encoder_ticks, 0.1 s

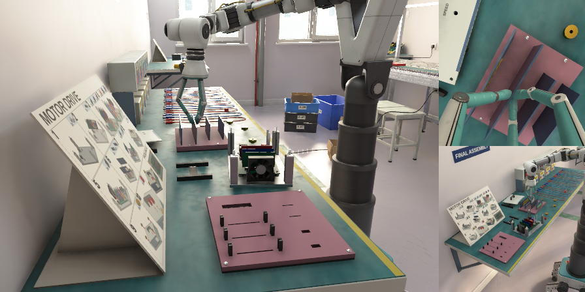R joints 71 51 -82 100 -106 83 57, 501 -202 70, 5 -1 -100, -99 15 -5, 0, tips 0 -6 198, 4 4 198, -3 4 199. Torso joints 421. Base. Camera 745 906 361, -27 -91 -32, -96 29 -1
2853,2630,1117,3181,841,2998,2700,0,0,-6,198,4,4,198,-3,4,199,421,0,0,2048

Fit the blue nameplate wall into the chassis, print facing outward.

2854,2630,1117,3182,842,2998,2701,53,0,23,184,-32,-18,175,33,-20,174,421,0,0,2048
